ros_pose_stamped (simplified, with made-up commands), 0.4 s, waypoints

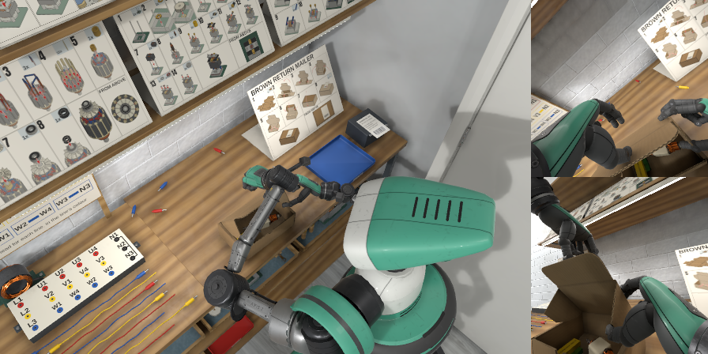R 505 -104 125, 34 85 -40, 81 -5 59, 57, tips 16 16 124, 23 88 126, 7 88 125, -10 41 57, -21 40 52. L 517 -16 235, 7 0 -100, -100 5 -7, 42, tips 15 -19 124, 23 -75 125, 7 -75 125, -10 -41 66, -21 -39 60. Base. Camera -110 576 1410, 44 -43 -79, -69 -73 1
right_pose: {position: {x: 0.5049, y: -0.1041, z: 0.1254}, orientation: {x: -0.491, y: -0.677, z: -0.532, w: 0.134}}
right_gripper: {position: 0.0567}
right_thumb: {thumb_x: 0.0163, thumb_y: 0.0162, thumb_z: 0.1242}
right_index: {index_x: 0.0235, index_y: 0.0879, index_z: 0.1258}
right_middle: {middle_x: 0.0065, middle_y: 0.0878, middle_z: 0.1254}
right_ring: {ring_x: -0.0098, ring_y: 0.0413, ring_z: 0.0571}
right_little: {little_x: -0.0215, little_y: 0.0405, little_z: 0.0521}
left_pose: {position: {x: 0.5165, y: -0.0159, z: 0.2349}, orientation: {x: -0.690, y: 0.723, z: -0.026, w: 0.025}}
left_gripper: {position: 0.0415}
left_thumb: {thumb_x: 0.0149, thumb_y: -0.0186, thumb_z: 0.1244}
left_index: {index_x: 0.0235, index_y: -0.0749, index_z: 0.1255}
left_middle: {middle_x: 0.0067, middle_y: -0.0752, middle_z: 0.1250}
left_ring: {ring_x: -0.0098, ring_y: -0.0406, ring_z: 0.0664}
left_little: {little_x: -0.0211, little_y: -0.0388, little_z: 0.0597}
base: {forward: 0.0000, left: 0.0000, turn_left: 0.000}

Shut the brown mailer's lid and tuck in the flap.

right_pose: {position: {x: 0.5043, y: -0.1046, z: 0.1248}, orientation: {x: -0.490, y: -0.679, z: -0.529, w: 0.136}}
right_gripper: {position: 0.0419}
right_thumb: {thumb_x: 0.0153, thumb_y: 0.0343, thumb_z: 0.1212}
right_index: {index_x: 0.0235, index_y: 0.0767, index_z: 0.1259}
right_middle: {middle_x: 0.0063, middle_y: 0.0722, middle_z: 0.1234}
right_ring: {ring_x: -0.0107, ring_y: 0.0428, ring_z: 0.0557}
right_little: {little_x: -0.0216, little_y: 0.0418, little_z: 0.0510}
left_pose: {position: {x: 0.4977, y: -0.0152, z: 0.2153}, orientation: {x: -0.690, y: 0.723, z: -0.025, w: 0.025}}
left_gripper: {position: 0.0420}
left_thumb: {thumb_x: 0.0153, thumb_y: -0.0179, thumb_z: 0.1242}
left_ring: {ring_x: -0.0098, ring_y: -0.0406, ring_z: 0.0658}
left_little: {little_x: -0.0213, little_y: -0.0393, little_z: 0.0593}
base: {forward: 0.0000, left: -0.0001, turn_left: 0.000}
